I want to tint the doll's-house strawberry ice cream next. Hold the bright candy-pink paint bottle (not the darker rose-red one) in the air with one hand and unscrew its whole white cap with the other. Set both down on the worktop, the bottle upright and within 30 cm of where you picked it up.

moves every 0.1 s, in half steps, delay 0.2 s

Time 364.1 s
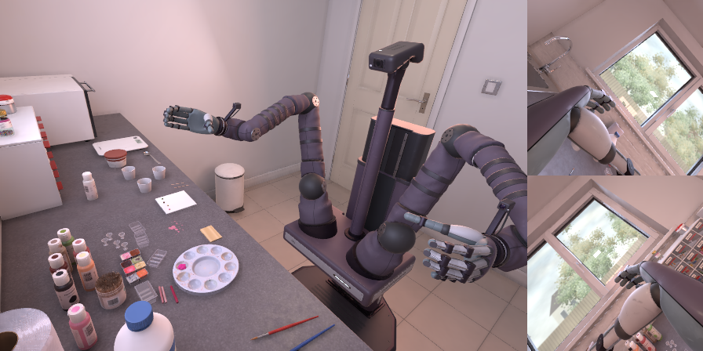C528 R449569460490483402406468515114t515476637i521609641m504609641r487610636l472611618e551577564 L574579355404484523519524595114t515524637i521391641m504391641r487390636l472389618e646570450

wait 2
Ri501500500r500488501l500497502
Ri502500500m501500500r501451491l498472508
Ri502500500m502500500r502430464l501433494
Rm502500500r503443438l505426459
Ri501500500r502474453l506458441
Rl504490458
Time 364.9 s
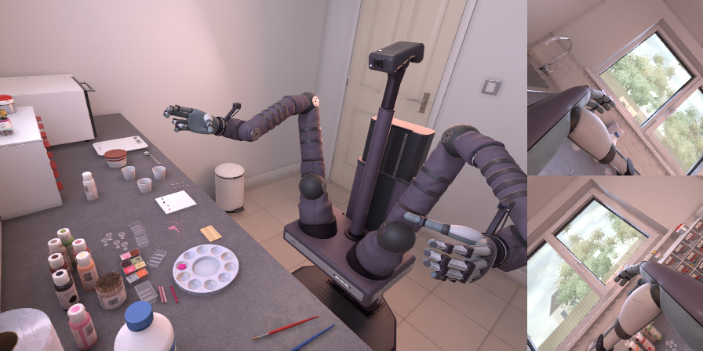C528 R449569460490483402406468515114t515475637i523609641m506609641r490537598l473541609e551577564 L574579355404484523519524595114t515524637i521391641m504391641r487390636l472389618e646570450

Rr501499492l502501484
Rr500500493l501501494
Lt508495502i500496499m500499500
Rl500501497 Lt538472503i502482494m500491500r500495499l500499500
Lt565435490i503471487m500467495r498482496l497494496
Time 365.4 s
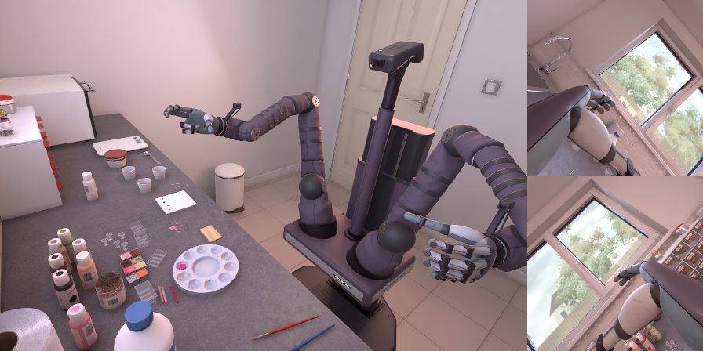C528 R449569460490483402406468515114t515475637i524609641m506609641r491532570l478532564e551577564 L574579355404484523519524595114t517523638i521390640m504390641r487390636l472389618e646570450

Lt560404465i505461476m500459490r497467489l494487491
Lt515395447i503475483m500456478r496463484l489479483
Lt481424457i502487489m500474483r497474484l490479481
Lt474462478i501493492m500489491r498487488l494491491
Lt488489494i501499498m501500500r499493493l498496496
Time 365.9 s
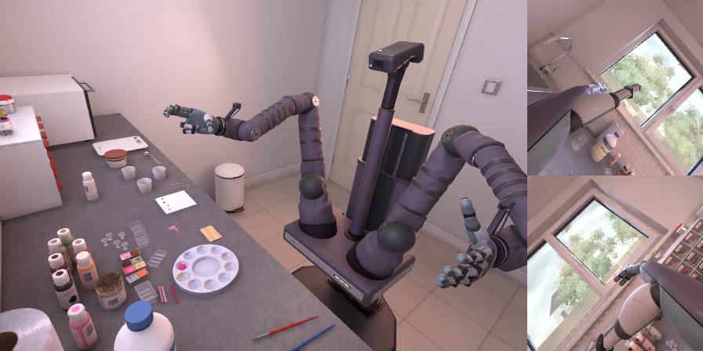C528 R449569460490483402406468515114t515475637i524609641m506609641r491532570l478532562e551577564 L574579355404484523519524595040t579396590i526347617m504335621r483346619l462371604e646570450

Lt496498500i499522513m501515510r500502502l499500499
Lt502503502i497552516m500545518r502528516l501510506
Lt503504504i496565503m500566509r504559516l505536512
Lt506505503i498547491m500561494r503560503l508553503
Lt504503501i499523491r502543492l506544494
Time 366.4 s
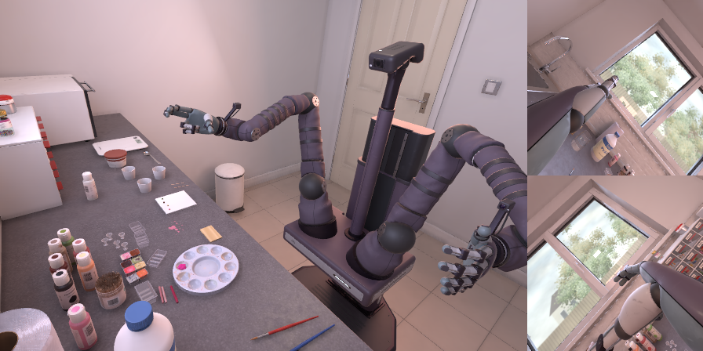C528 R449569460490483402406468515114t515475637i524609641m506609641r491532570l478532562e551577564 L574579355404484523519524595000t568387587i523398628m504382638r485375631l462385611e646570450

Lt503502500r501521493l503522492
Lt501502501i500502499m500503499r501510496
Lt500501501r500505497l501504497
R500496500 L500496500r500503498
R500486500e500488500 L500486500e500488500
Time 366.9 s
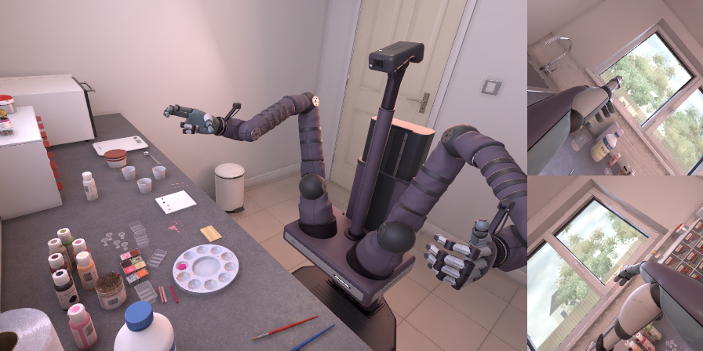C528 R449569460490483402406468515114t515475637i524609641m506609641r491532570l478532562e551577564 L574579355404484523519524595000t572391589i523420619m505416627r487421621l469430605e646570450

R500474500e500474500 L500474500e500474500
R501458502e500458500 L501458502e500458500
R501446502e500448500 L501446502e501448502
R501432502e501444502 L501432502e500444504
R500430500e501442502 L500430500e500442504
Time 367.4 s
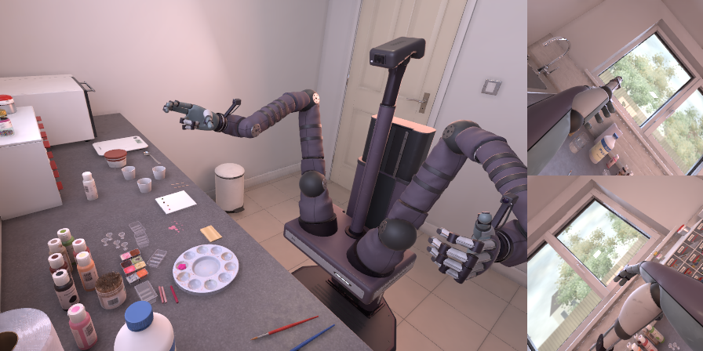C528 R449564460490483402406468515114t515475637i524609641m506609641r491532570l478532562e551572564 L574573355404484523519524595000t572391589i523420619m505416627r487422620l469432603e647565450

R500434500e500442500 L500434500e501442502
R502440499e500442500 L500440500e500442500
R502442499e500442500 L500442500e500442500
R503442501e500442500 L501442502e500442500
R501440502e500442500 L501442502e500442500
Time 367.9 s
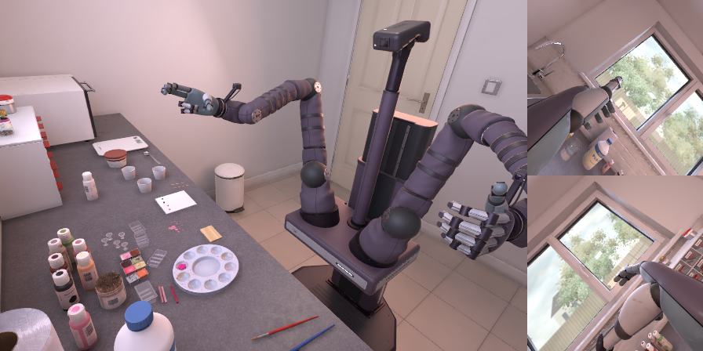C528 R449551460490483402406468515114t515475637i524609641m506609641r491532570l478532562e551560564 L574560355404484523519524595000t572391589i523420619m505416627r487422620l469432603e647553450

R501440502e500442500 L501442502e500442500
R500442500e500442500 L502442499e500442500
R500442500e500442500 L502442499e500442500
R500442500e500442500 L502442499e500442500
R500444500e500442500 L500444500e500442500
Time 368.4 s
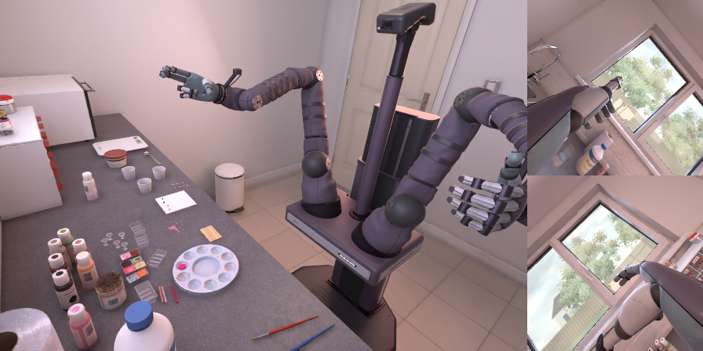C528 R449539460490483402406468515114t515475637i524609641m506609641r491532570l478532562e551549564 L574549355404484523519524595000t572391589i523420619m505416627r487422620l469432603e647542450

R500444500e500442500 L500442500e500442500
R500444500e500442500 L500444500e500442500
R501450502e500442500 L501450502e499442498
R501462502e499450498 L501464502e500450496
R501478502 L501478502
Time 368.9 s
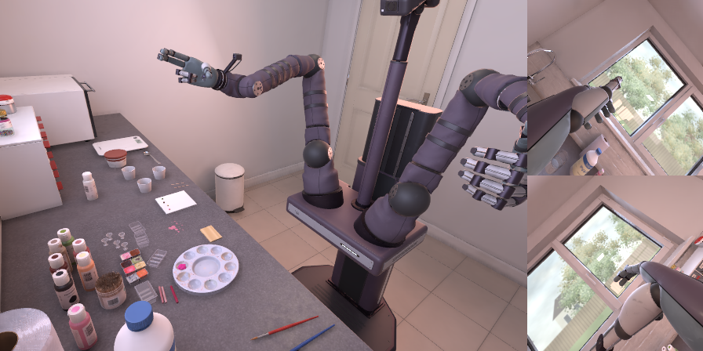C528 R449528460490483402406468515114t515475637i524609641m506609641r491532570l478532562e551537564 L574538355404484523519524595000t572391589i523420619m505416627r487422620l469432603e647530450

L500490500
R500496500
hold
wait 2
L500500500
L497506499501500497500
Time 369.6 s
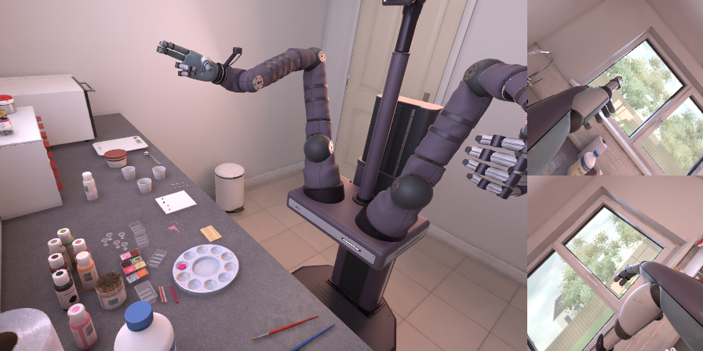C528 R449526460490483402406468515114t515475637i524609641m506609641r491532570l478532562e551533564 L574535355404484523519524595000t572391589i523420619m505416627r487422620l469432603e647526450

L490520499499500491500
L483540499500500484500e507502493
L473562498499500475500e512502488
L464584499497500464500e516504483
L460606499493500455500e516504481
L456624501488500446500e516504476
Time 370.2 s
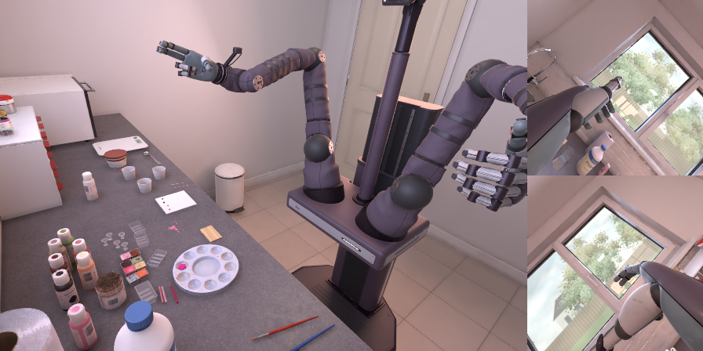C528 R449525460490483402406468515114t515475637i524609641m506609641r491532570l478532562e551533564 L570545354403496523522522595000t572391589i523420619m505416627r487422620l469432603e648526448

L458640504483502438500e517506473
L461652505474504431500e516506469
L469660503466508425500e516506465
L477660500454510420500e514506461
L483652492442514416500e513506459
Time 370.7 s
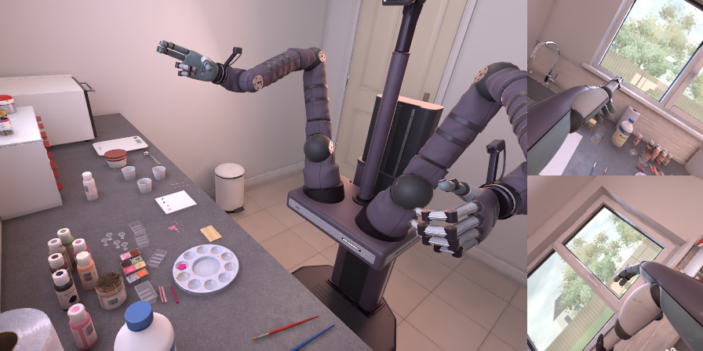C528 R449526460490483402406468515114t515475637i524609641m506609641r491532570l478532562e551533564 L563575355410538523533522592000t572391589i523420619m505416627r487422620l469432603e651528442

L489638481430520416500e509506457
L488614470418524419500e505506455
L484586458406530424500e501506455
L470552450396534430500e496506455
L453522446389538437500e489504455
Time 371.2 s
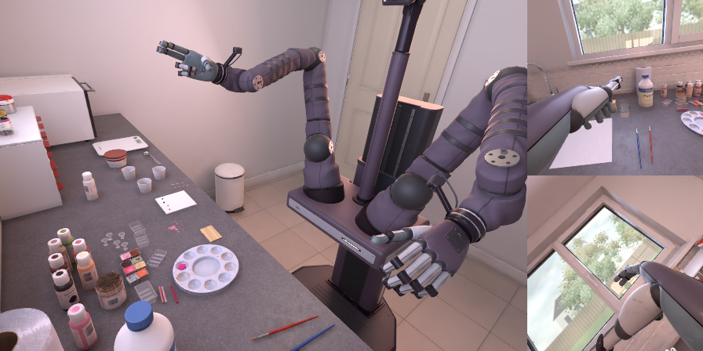C528 R449525460490483402406468515114t515475637i524609641m506609641r491532570l478532562e551533564 L562605350448585501561536571000t572391589i523420619m505416627r487423620l469432603e653529433

L437510450386544440500
L422510461388550444500
L407510477391556447500
L390506499395560454500
L374496523400564463500
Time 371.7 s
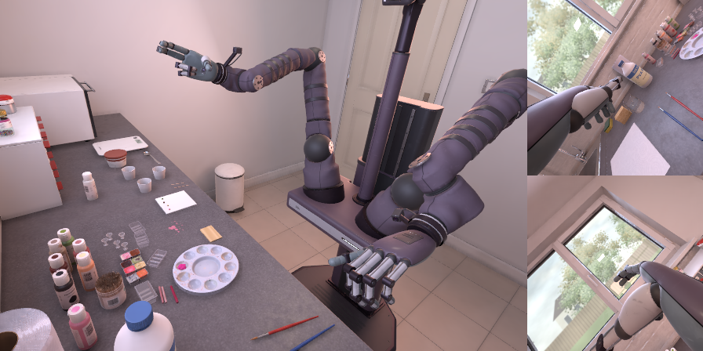C528 R449525460490483402406468515114t515475637i524609641m506609641r491532570l478532562e551533564 L551609337476580446591538516000t572391589i523420619m505416627r487423620l469432603e647529423

L366488549406568473500
L362484573412568483500
L365486594422568491500
L375486607432566497500
L389488614443562502500
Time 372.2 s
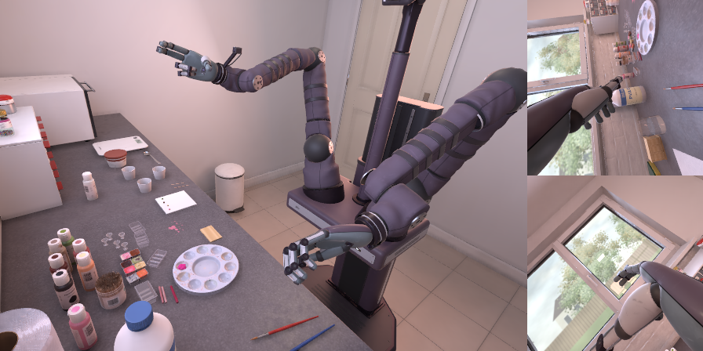C528 R449526460490483402406468515114t515475637i524609641m506609641r491532570l478532562e551533564 L524606345457541419590510457000t572391589i523420619m505416627r487423620l469432603e633527415

L408492615451556504500
L425494607460550508500
L442496594469542507500
L459496574478532506500
L473498556484522505500
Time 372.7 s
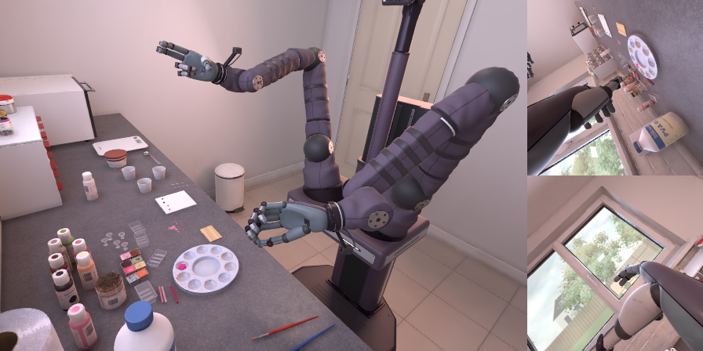C528 R449526460490483402406468515114t515475637i524609641m506609641r491532570l478532562e551533564 L504603366428513432567492427000t572391589i523420619m505416627r487423620l469432603e623528412

L487498532490514504500
L495498515
hold
hold
hold
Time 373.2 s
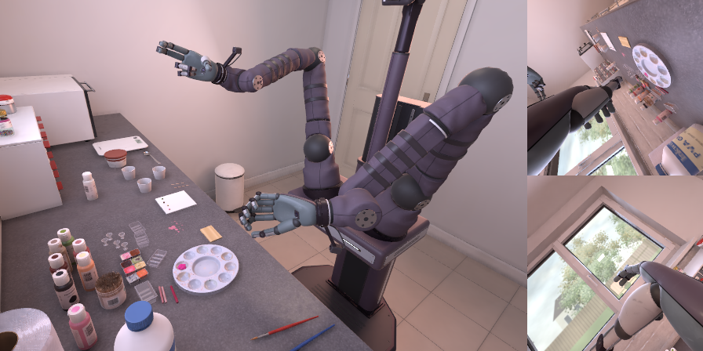C528 R449526460490483402406468515114t515475637i524609641m506609641r491532570l478532562e551533564 L500602374421507439560488421000t572391589i523420619m505416627r487423620l469432603e620528412

hold
hold
L503498501
L504498500
hold
hold
L503498501
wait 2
R494506483503500498500t500506502i500493500m500493500
R486514462509502495500t500511502i500488500m500488500
R475528433515504491500i500489500m500488500
R468540414520506490500t500513500i500488500m500488500
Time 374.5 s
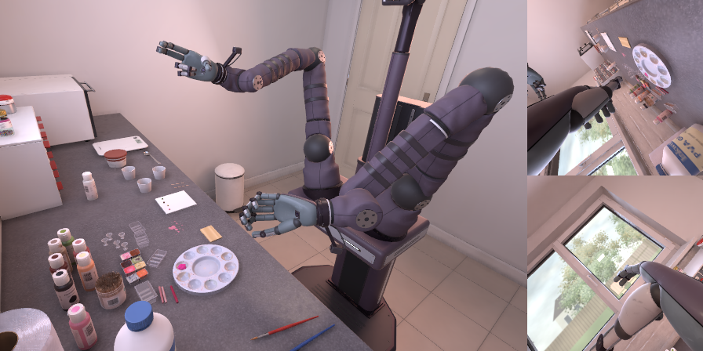C528 R449526459490484402406469515111t515479639i524604641m506605641r491532570l478532562e550533562 L500602374421507439560488421000t572391589i523420619m505416627r487423620l469432603e621528412

R465552397523506488500t500513500i500488500m500488500
R463560389527506486500t500513500i500488500m500488500
R465566385527506483500t500512500i500488500m500488500
R468570386527508483500t500512500i500488500m500488500
R471574387527508483500t500506500i500498500m500497500
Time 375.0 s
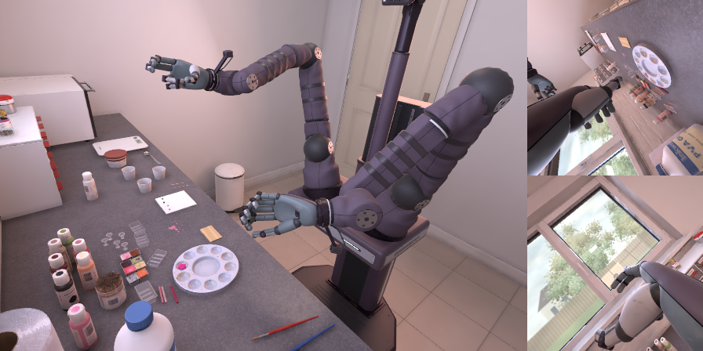C528 R441536440486499401405474514070t515500640i524584641m506585641r491532570l478532562e542528547 L500602374421507439560488421000t572391589i523420619m505416627r487423620l469432603e621528412

R472576386528508485500t500510500i499496499m500496499r500501499l500500499
R475578386528506485500t500498500i500496500m500496500r500501500l500500501
R478576387528506485500t500499500l500500501
R482570398525504487500t500499500
R486562412522504489500t500503500i500499500
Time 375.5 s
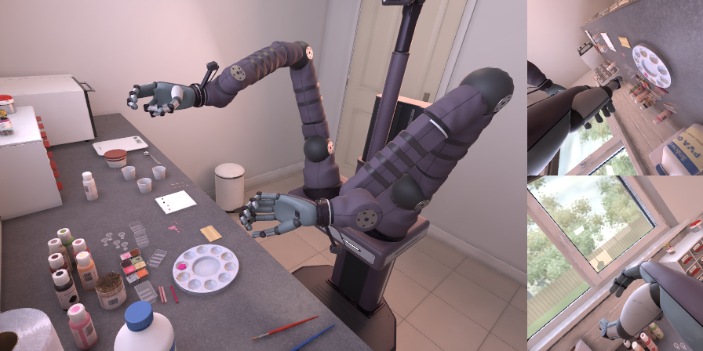C528 R434552418481519404403482515049t515510640i523574641m506574640r491533569l478532563e530527528 L500602374421507439560488421000t572391589i523420619m505416627r487423620l469432603e621528412

R489556425519504489500t500513499i499492498m500492498r500500499l500500498e498506396
R492546437515504491500t500502500i500498500m500498500r500499500l500500499e504506406
R494534445513502494500t500498500i500502500m500502500e495510430
R494526452511502495500m500504501l500500501e476516461
R493528458511502495500
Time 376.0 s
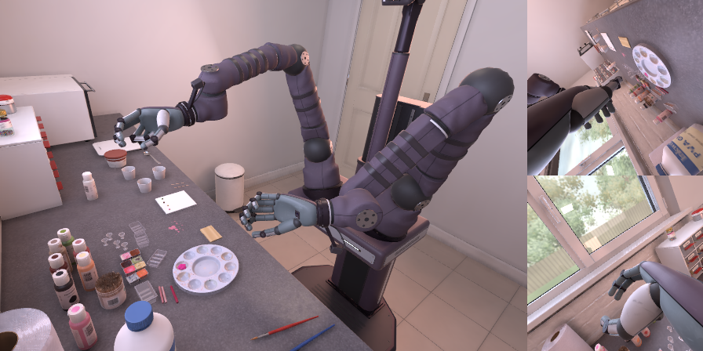C528 R431566401481534408402488516039t515516639i523569640m506569640r491532569l478532562e528529510 L500602374421507439560488421000t572391589i523420619m505416627r487423620l469432603e621528412

R492530460510502494500
R491544447514502492500
R487558426519504489500
R484576409522506486500
R482586398526506484500
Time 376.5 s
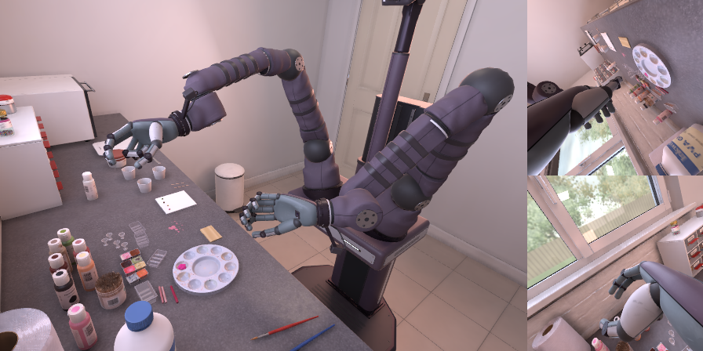C528 R429573392481543412402491517046t515512640i523573640m506572641r491532570l478532563e519534504 L500602374421507439560488421000t572391589i523420619m505416627r487423620l469432603e621528412

R483590396526506484500
R483592396526506484500
R484594397525506487500
R485596399520506490500
R486596403512504493500
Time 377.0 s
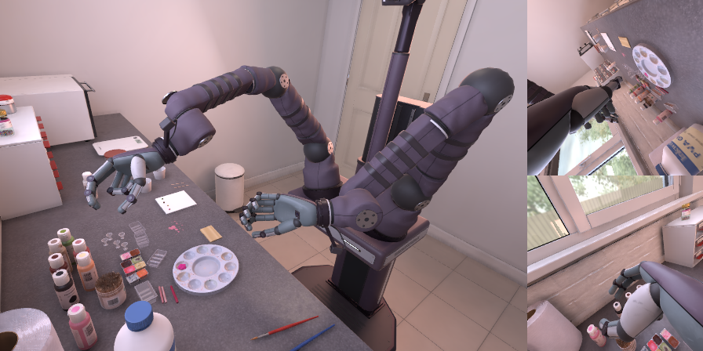C528 R425591372483559421402498520046t515512640i523573640m506572641r491532570l478532563e507549485 L500602374421507439560488421000t572391589i523420619m505416627r487423620l469432603e621528412

R487594410505502497500
R487584426
R491570440
R495548461
hold
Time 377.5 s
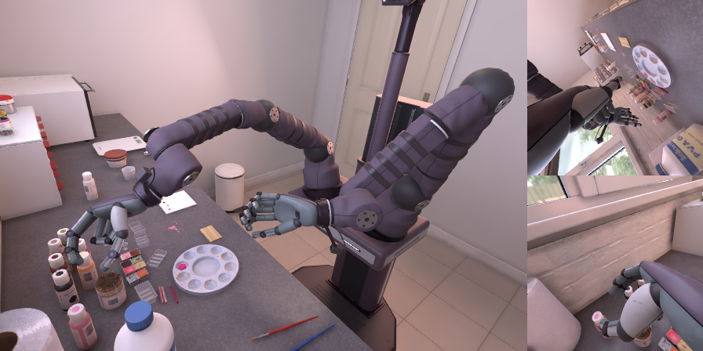C528 R422610354484566427402500522046t515512640i523573640m506572641r491532570l478532563e502570467 L500602374421507439560488421000t572391589i523420619m505416627r487423620l469432603e621528412

R499510494
hold
R501500502
hold
hold
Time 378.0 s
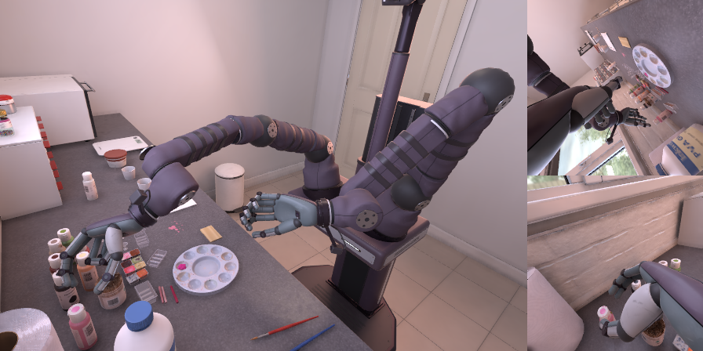C528 R421615350484566426402500522046t515512640i523573640m506572641r491532570l478532563e502575464 L500602374421507439560488421000t572391589i523420619m505416627r487423620l469432603e621528412

hold
hold
R502496503
R503494505
hold
R502496503
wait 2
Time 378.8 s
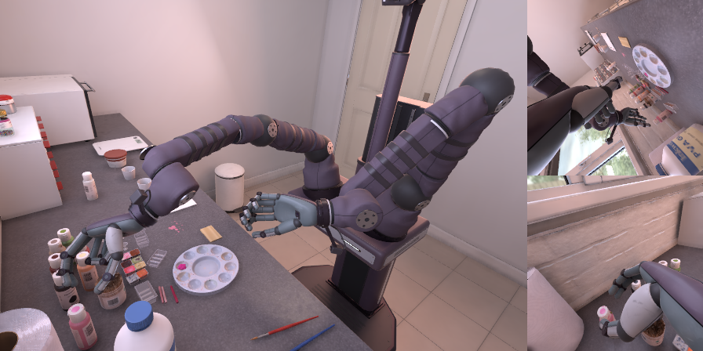C528 R421615350483566426402500522046t515512640i523573640m506572641r491532570l478532563e502574465 L500602374421507439560488421000t572391589i523420619m505416627r487423620l469432603e621528412

R501506497t500504500i500496500m500496500
R498514492t500510499m500496499r500501499l500500499
R497520488t500503500m500497500r500500501l500499500
R496522486t500510499i500496499m500495499r500500499l500500499
R498522485t500497500i500499500m500500501r500500501l500500501
R498524485
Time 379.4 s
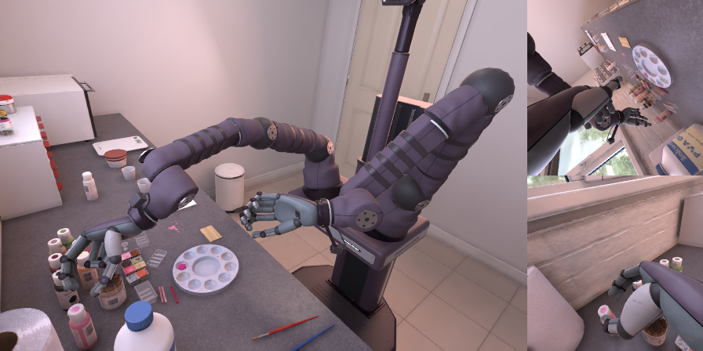C528 R421617348484566426402500522035t515518639i523569640m506568640r491532570l478531562e502578463 L500602374421507439560488421000t572391589i523420619m505416627r487423620l469432603e621528412

R498524485t500494501i500502501
R496522486m500501500
R498522485
R497518488l500500499
R500512493
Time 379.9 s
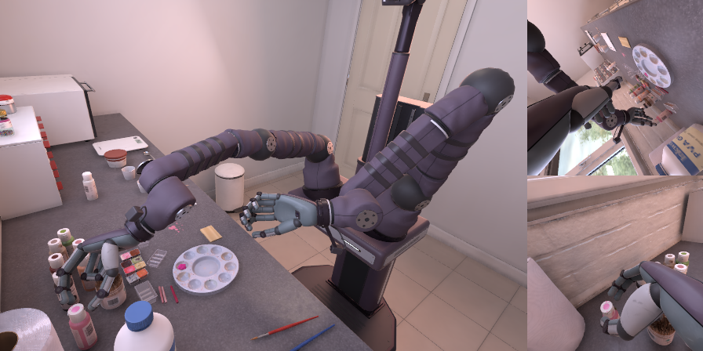C528 R420622345483566426402500522038t515515640i523569641m506569641r491532570l478531563e502587459 L500602374421507439560488421000t572391589i523420619m505416627r487423620l469432603e621528412

R501506497
hold
hold
hold
hold
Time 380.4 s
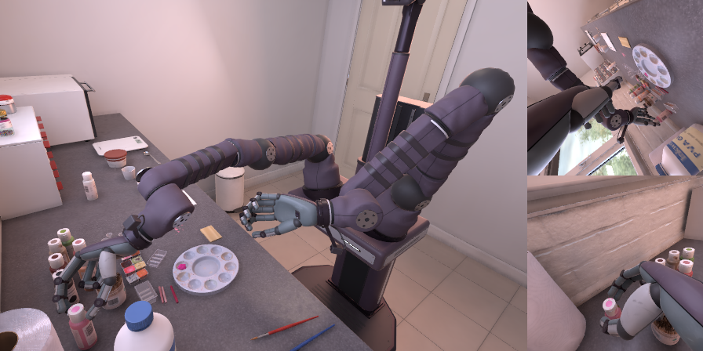C528 R420625343483566426402500522038t515515640i523569641m506569641r491532570l478531562e502591457 L500602374421507439560488421000t572391589i523420619m505416627r487423620l469432603e621528412

Rt500506500i500495500m500495500
hold
Rt500505500i500495500m500495500
Rt500505500i500495500m500495500
Rt500505499i500497499m500497499r500500499
Rt501518495i499491497m500491496r500500497l500501498
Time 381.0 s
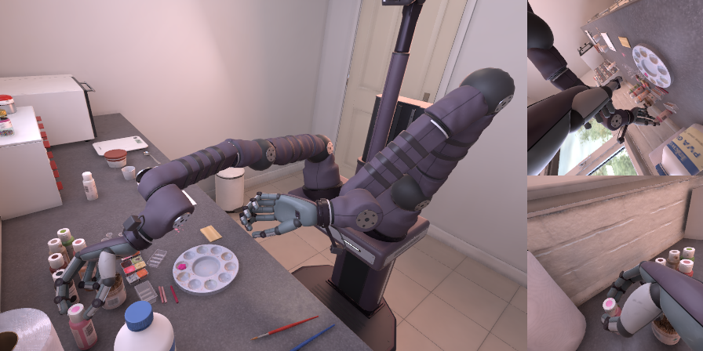C528 R420625343483566426402500522027t515521640i523563641m506563641r491532570l478531562e502591457 L500602374421507439560488421000t572391589i523420619m505416627r487423620l469432603e621528412

Rt502523493i498489496m500488495r500500496l500500497
Rt502520495m500489496r500500496l500500497
Rt501518495r500501496l500501497
Rt501516496i499491497m499491497r500501496l500501497
Rt501514497i499493498m500493498r500501497l500501497
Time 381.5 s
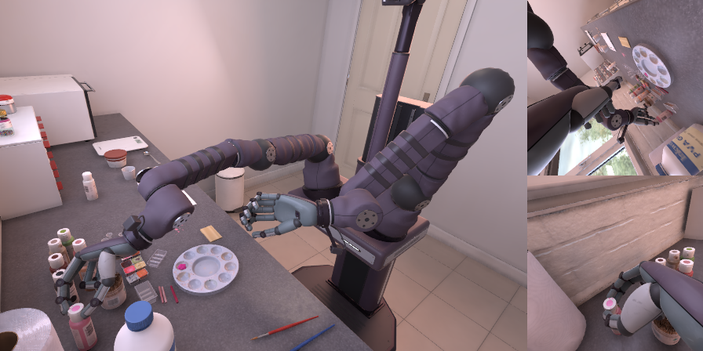C528 R420625343483566426402500522019t515526639i523560640m506560640r491532566l478532559e502591457 L500602374421507439560488421000t572391589i523420619m505416627r487423620l469432603e621528412

Rt501511497i499494498m500494497r500501497l500501497
Rt501509498i499495499m500495498r500501497l500501497
Rt500507498i500496499m500496498r500501497l500501497
Rt500507499r500501497
Rt500506499r500502498l499501499
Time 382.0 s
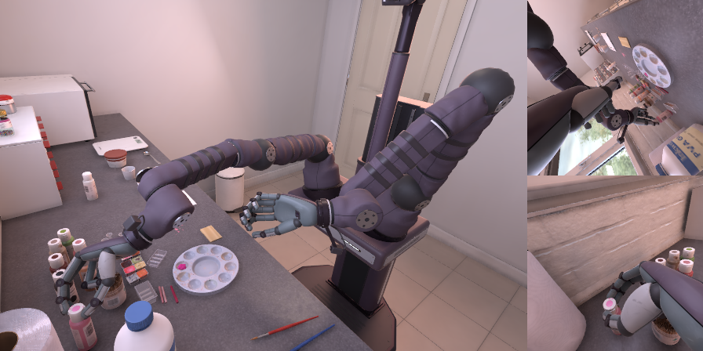C528 R420625343483566426402500522020t515525639i523560640m506560640r491534560l478534554e502591457 L500602374421507439560488421000t572391589i523420619m505416627r487423620l469432603e621528412

Ri499497499m500497499l499501499
hold
Rt501506499
R503488505r500500501l500500501
R504472507
R510446513
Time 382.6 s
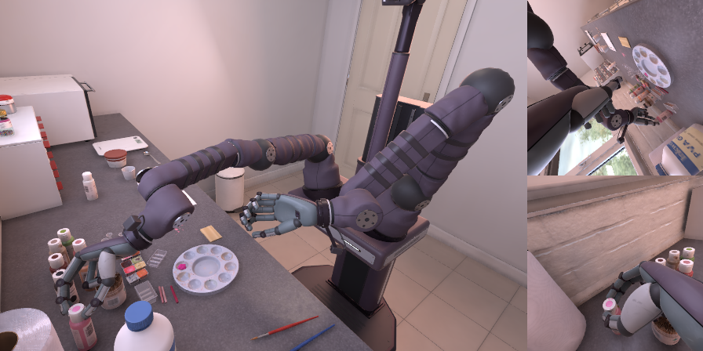C528 R420624343483566426402500522021t515524639i523560640m507560640r491536558l477535552e502591457 L500602374421507439560488421000t572391589i523420619m505416627r487423620l469432603e621528412

R518422517
R528398527502502499500
R539380537508504498500e524402528
R550372547511506495500e532396530
R558372556515508493500
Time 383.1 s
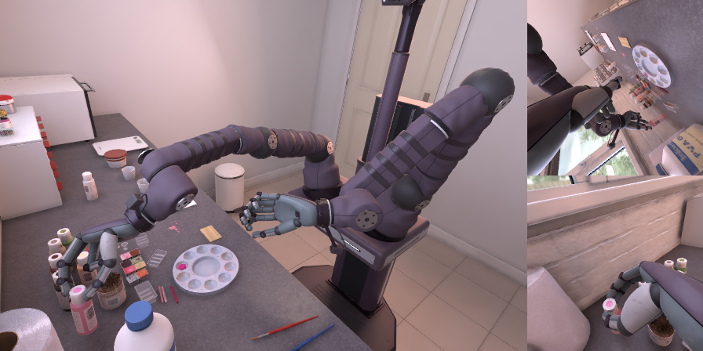C528 R423609346483566427403500523021t515524639i523560640m507560640r491536558l477535553e504578461 L500602374421507439560488421000t572391589i523420619m505416627r487423620l469432603e621528412

R565378564516510492500
R570384569517512494500
R577390572517512494500 L500498507
R582396577517512494500 L495500515
R588404582519512493500 L491502527
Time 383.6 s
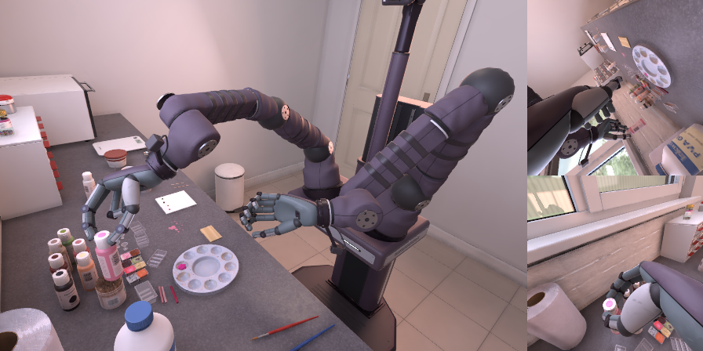C528 R435586358481574435404501529021t515524639i523560640m507560640r491536558l477535553e512558469 L500602374421507439560488421000t572391589i523420619m505416627r487423620l469432603e621528412

R590412586519510493500 L486504534
R595422590518510491500 L482504544
R597430593518510491500 L479506550
R601440596519512493500 L477508558
R603448596519512493500e555442563 L474508565e475500501
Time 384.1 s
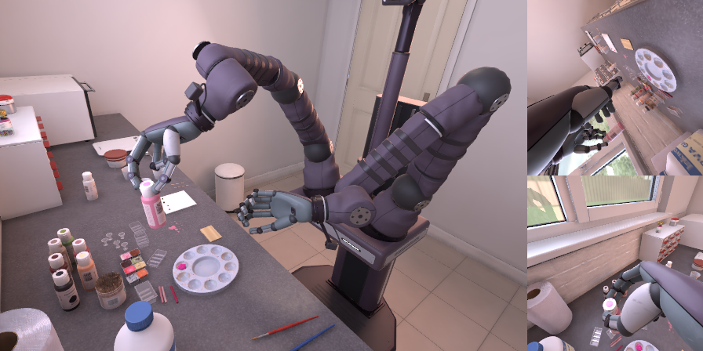C528 R453569375480582446407502537021t515524639i523560640m507560640r491536558l477535553e522542480 L497603380421507439560488421000t572391589i523420619m505416627r487423620l469432603e618527413

R604458598519512493500 L473508568
R605466600517512494500 L473510568
R606478601519512493500 L472508566
R607488603519512493500 L475508562
R605498600516510492500 L477506554
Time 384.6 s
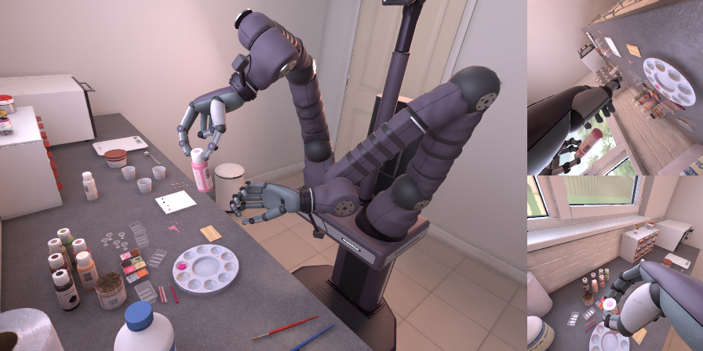C528 R473562395480588457410501544021t515524639i523560640m507560640r491536558l477535553e532531495 L492605393421507439560488421000t572391589i523420619m505416627r487423620l469432603e613527413

R599506594515510493500 L480506547
R588512582513508494500 L485504540
R571516567 L488504533
R550514547 L491504524
Rt501505499r500499501
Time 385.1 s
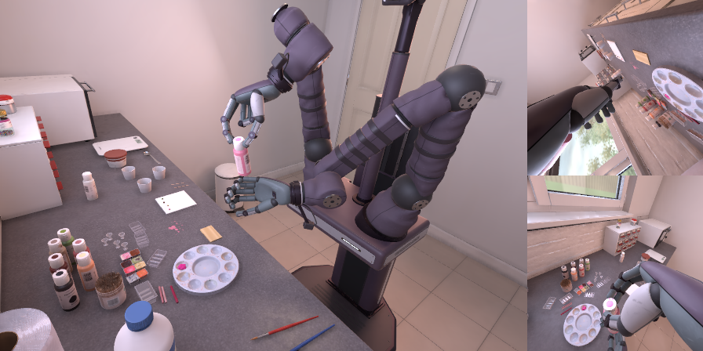C528 R492563413481592466413500550021t515524639i523560640m507560640r491536558l477535553e538526509 L488606402421507439560488421000t572391589i523420619m505416627r487423620l469432603e607527415

R513504513
hold
hold
hold
hold
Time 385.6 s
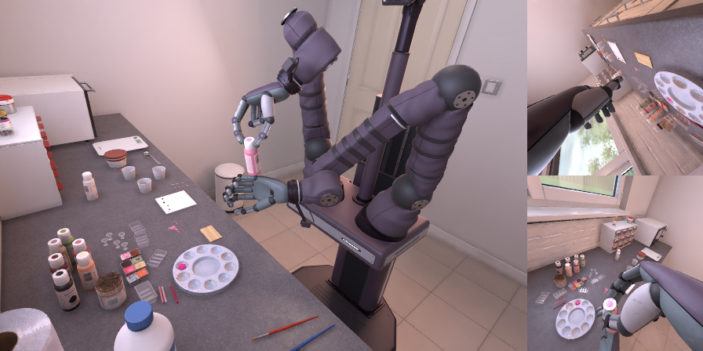C528 R495564416481593467414500550021t516524639i523560640m507560640r491535559l477535553e538525512 L487607403421507439560488421000t572391589i523420619m505416627r487423620l469432603e606527415

hold
hold
R503498501
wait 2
R502510503489500509500
R504522507480500517500
R506532510471500522500
R506536510470500523500
R505548509475500517500
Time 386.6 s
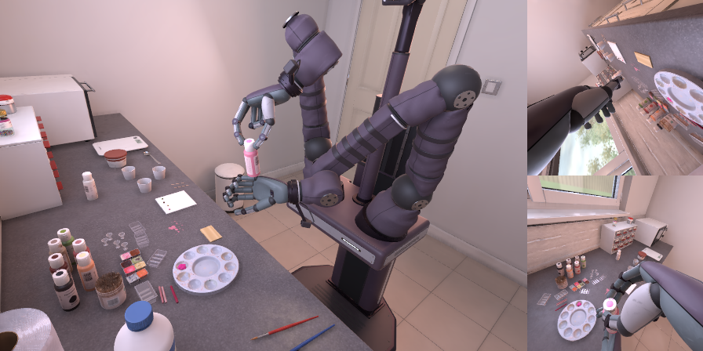C528 R495566416477590462414499550021t516524639i523560640m507560640r491535559l477535553e539525516 L487607403421507439560488421000t572391589i523420619m505416627r487423620l469432603e606527415

R503560505
R502568503
R502572503
R502564503
R504552502
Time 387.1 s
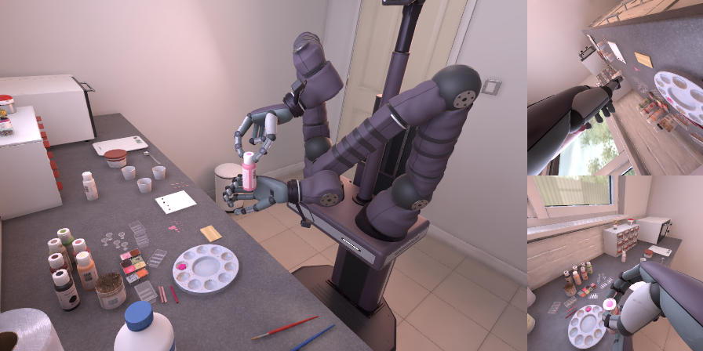C528 R495577416469581451414497551021t516524639i523560640m507560640r491535559l477535553e539524521 L487607403421507439560488421000t572391589i523420619m505416627r487423620l469432603e606527415

R503532501
R501516502
hold
hold
hold
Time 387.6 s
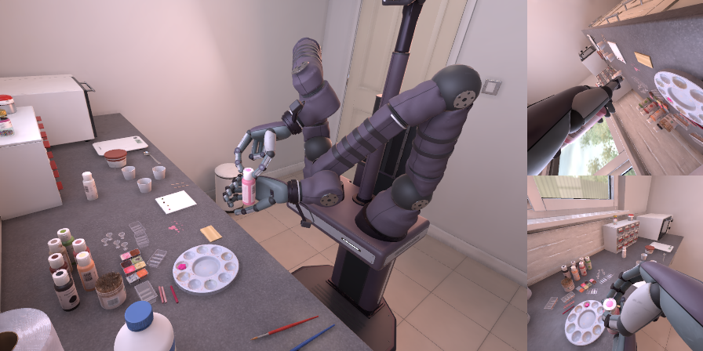C528 R495586416469581451414497551021t516524639i523560640m507560640r491535559l477535553e539524519 L487607403421507439560488421000t572391589i523420619m505416627r487423620l469432603e606527415

hold
Li499516491m500518490r501517490l502513491
hold
Li499515490m500516489r501515489l501512491
Li500512488m500513487r501512487l501509489
Li500510488m500512487r500511487l499500500
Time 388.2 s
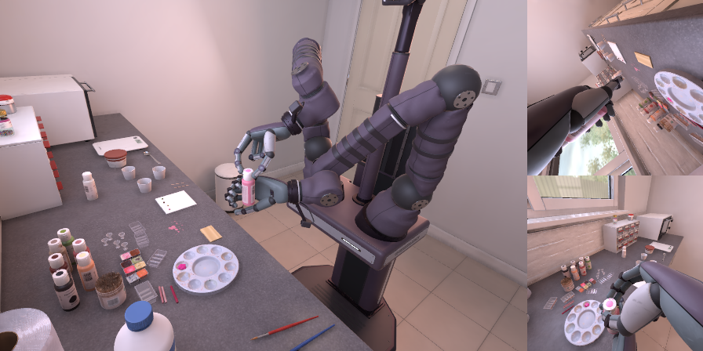C528 R495586416469581451414497551021t516524639i523560640m507560640r491535559l477535553e539524519 L487607403421507439560488421000t572391589i522435610m505433617r488438611l471444595e606527415

Li500500499m501510486r500509486l499497503
R501498502t500507499i500497499r500500499 L504498502500500500500i500496505m501508486r500507486
Rr500501499 Lm500507485r500507486l500499501
Rt499508498i500496498m499497499l500500499 Li500498502m500508485r500506489
Ri500496499r500501499 Lm500507485r500498503
